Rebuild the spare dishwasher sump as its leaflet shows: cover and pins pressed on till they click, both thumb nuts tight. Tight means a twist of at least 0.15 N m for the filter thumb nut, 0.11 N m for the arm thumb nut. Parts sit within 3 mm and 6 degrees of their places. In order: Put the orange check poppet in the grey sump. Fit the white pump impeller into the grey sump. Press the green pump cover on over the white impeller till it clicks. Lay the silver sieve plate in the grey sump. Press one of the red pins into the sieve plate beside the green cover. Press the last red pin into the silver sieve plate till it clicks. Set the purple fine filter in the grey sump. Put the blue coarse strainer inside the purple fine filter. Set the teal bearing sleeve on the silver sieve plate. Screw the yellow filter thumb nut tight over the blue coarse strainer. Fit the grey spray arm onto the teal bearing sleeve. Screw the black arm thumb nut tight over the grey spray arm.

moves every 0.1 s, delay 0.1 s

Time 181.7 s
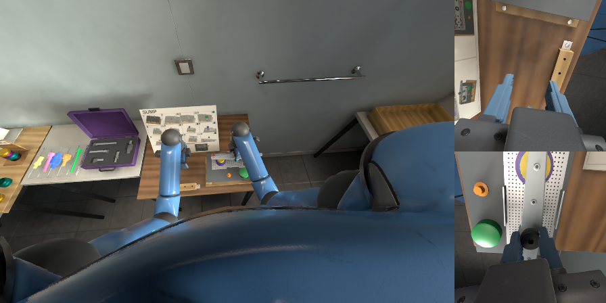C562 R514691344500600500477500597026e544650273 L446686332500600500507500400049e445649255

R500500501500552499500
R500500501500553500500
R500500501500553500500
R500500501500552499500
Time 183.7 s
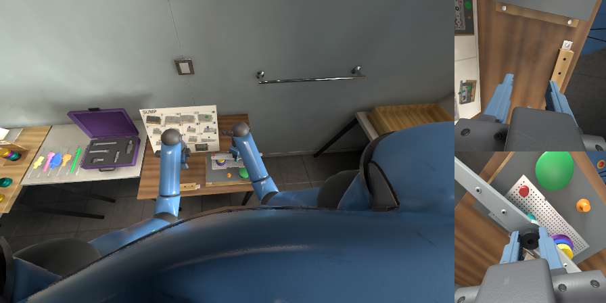C562 R514691344500600500442500418026e544650273 L446686332500600500507500400049e445649255

hold
R500500501500502500500
hold
R500500501500500500511
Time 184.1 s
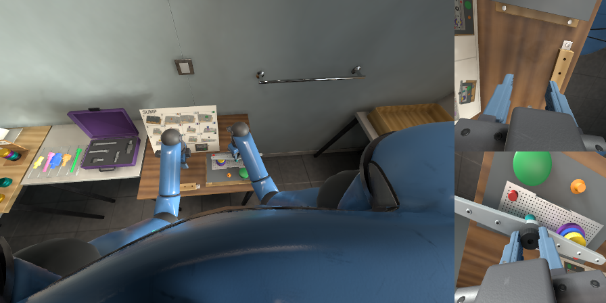C562 R514691344500600500422500437026e544650273 L446686332500600500507500400049e445649255

hold
hold
hold
hold
hold
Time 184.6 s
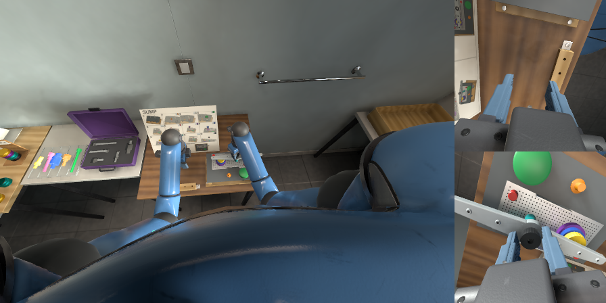C562 R514691345500600500422500437037e544650273 L446686332500600500507500400049e445649255

R500500500500497500500
R500500499500478500500
R500499499500457500500
R500499500500448500500
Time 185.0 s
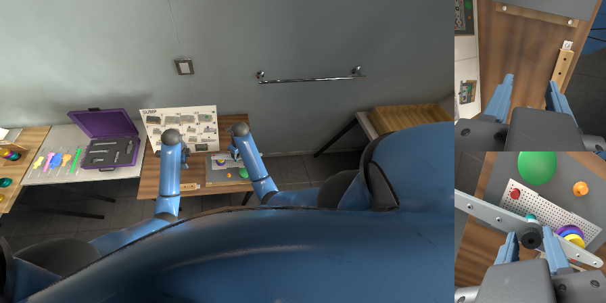C562 R514691344500600500432500426037e544650273 L446686332500600500507500400049e445649255

R500500500500447500500
R500500500499447500500
R500500500499447500500
R500499500500447500500
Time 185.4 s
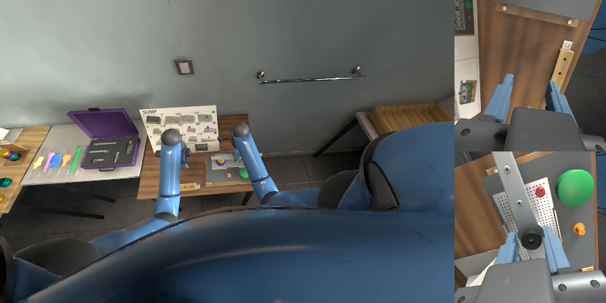C562 R514691344501600500506500400037e544649273 L446686332500600500507500400049e445649255

R500499500500447500500
R500500499500447500500
R500500500500447500500
R500500500500447500500
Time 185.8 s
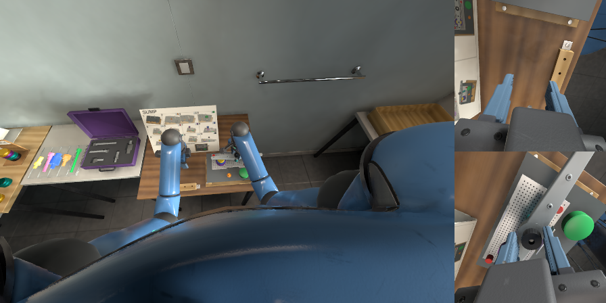C562 R514691344501600500577500436037e544649273 L446686332500600500507500400049e445649255

R500499500499447500500
R500499500499447500500
R500500500500447500500
R500500500500447500500
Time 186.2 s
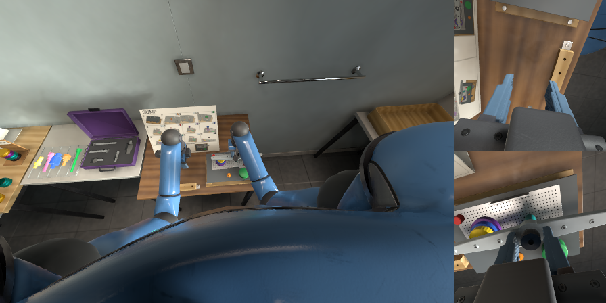C562 R514691345500600500599500512037e543649273 L446686332500600500507500400049e445649255

R500499499500447500500
R500499499500447500500
R500500500500447500500
R500500500499447500500
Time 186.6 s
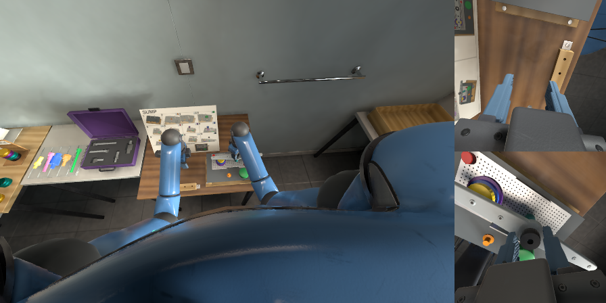C562 R514691344500600500559500581037e544650272 L446686332500600500507500400049e445649255

R500500500499447500500
R500500500500447500500
R500499500500447500500
R500499500500447500500
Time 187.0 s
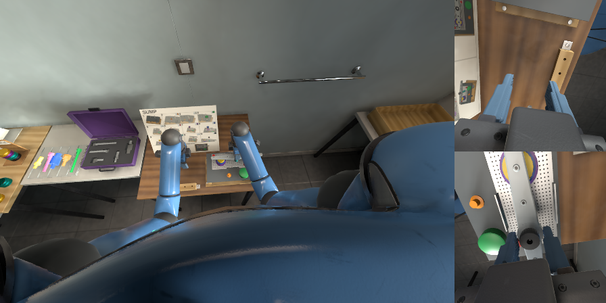C562 R514691344500600500481500598037e544649273 L446686331500600500507500400049e445649255

R500499500500447500500
R500500500500447500500
R500500500500447500500
R500500500500447500500
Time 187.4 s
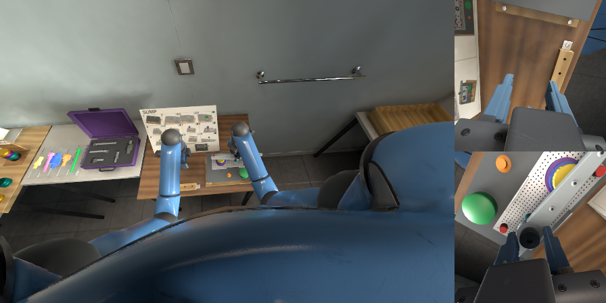C562 R514691345501600500416501554037e543649273 L446686332500600500507500400049e445649255

R500500499500450500500
R500499499500469500500
R500499500
hold
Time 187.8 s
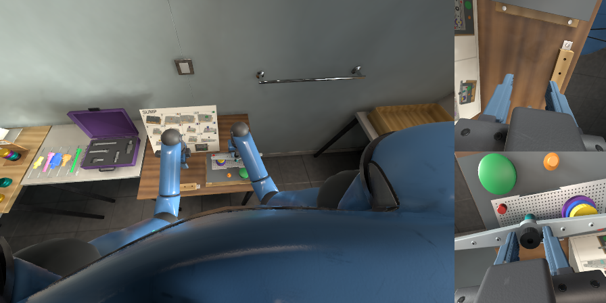C562 R514691344501600500401501489037e544650272 L446686332500600500507500400049e445649255

hold
R500500500500500500463
hold
hold
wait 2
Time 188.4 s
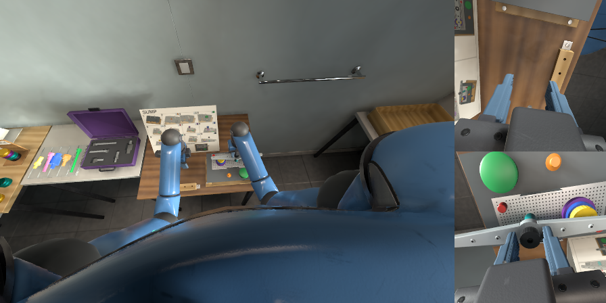C562 R513691344501600500401501488030e544649273 L446686332500600500507500400049e445649255

hold
hold
hold
R500500500500512500500
R500500500500534500500
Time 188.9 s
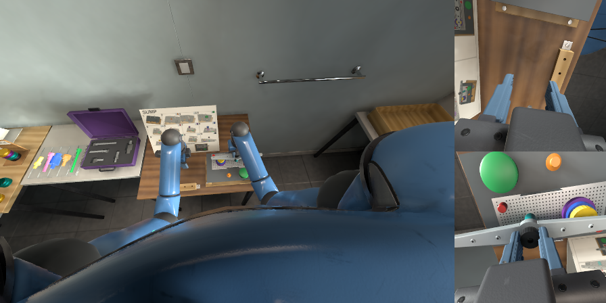C562 R514691344501600500400501491027e544649272 L446686332500600500507500400049e445649255

R500500500500549500500
R500500500500553500500
R500500500500553500500
R499500500500553500500
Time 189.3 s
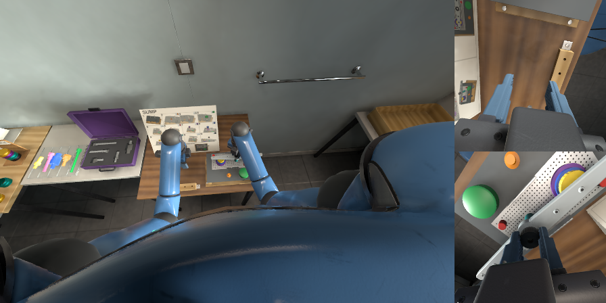C562 R514691344500600500419501559026e543649273 L446686332500600500507500400049e445649255

R499500500500553500500
R499500500500553500500
R499500500501553500500
R499500501501553500500
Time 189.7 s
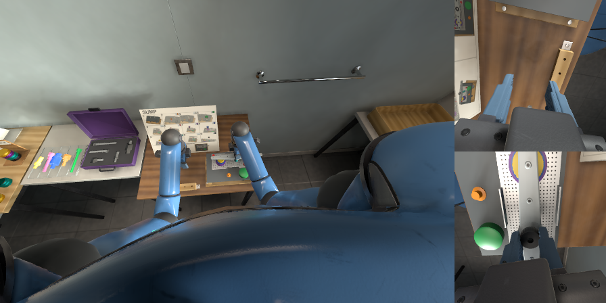C562 R514691344500600499488501599026e543649273 L446686332500600500507500400049e445649255

R499500501500553500500
R499500501501554500500
R499500501501553499500
R499500502500553499500
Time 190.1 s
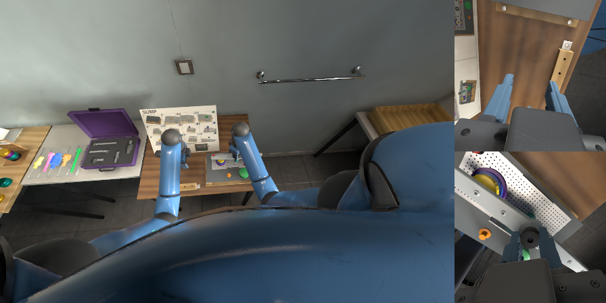C562 R514691344500600499564501577026e544650273 L446686332500600500507500400049e445649255

R499500502501553499500
R499500502501553499500
R499500502501553499500
R500500502501553499500
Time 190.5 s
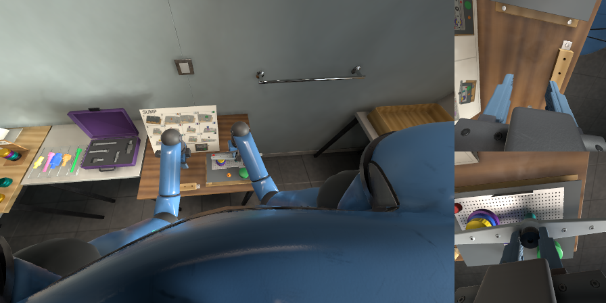C562 R513691344500600499600500506026e544650273 L446686332500600500507500400049e445649255

R500500502501553499500
R500500502501553499500
R500500502500554499500
R501500502500554499500
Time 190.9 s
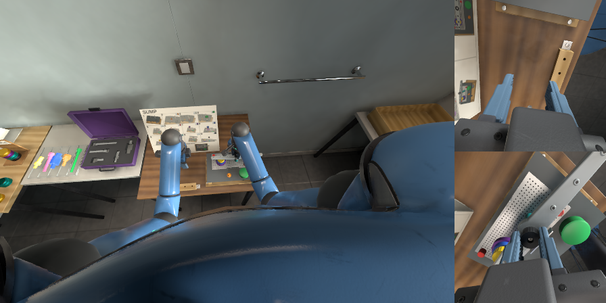C562 R513691344500600500573500431026e544650273 L446686332500600500507500400049e445649255

R501500502500553499500
R501500502500553499500
R501500501500553499500
R501500501500553499500
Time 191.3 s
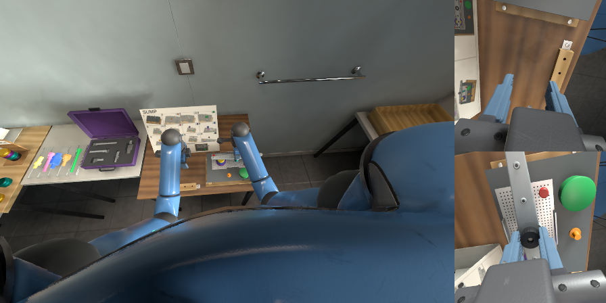C562 R513691344500600500500500400026e544650273 L446686332500600500507500400049e445649255

R501500501500554500500
R501500501500553500500
R501500500500541499500
R501500500500520500500
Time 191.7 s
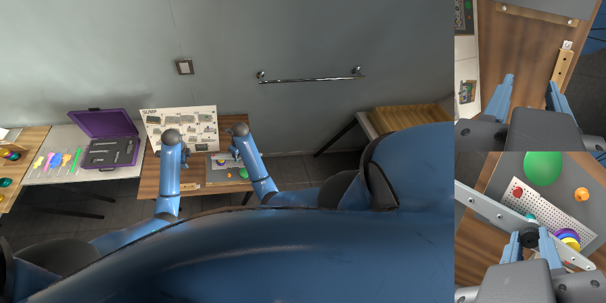C562 R514691345500600500429500430026e544650272 L446686332500600500507500400049e445649255

hold
hold
R501500500499499500511
hold
